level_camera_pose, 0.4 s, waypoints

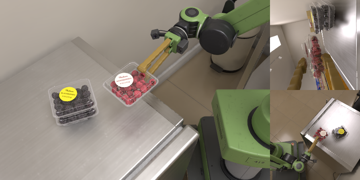R 20 606 509, -61 6 -79, 3 100 5, 41. Camera 715, -1 80 60, 100 1 0
R505652377439506421503600505041

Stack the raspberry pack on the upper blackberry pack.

R485647378434505425503600504038
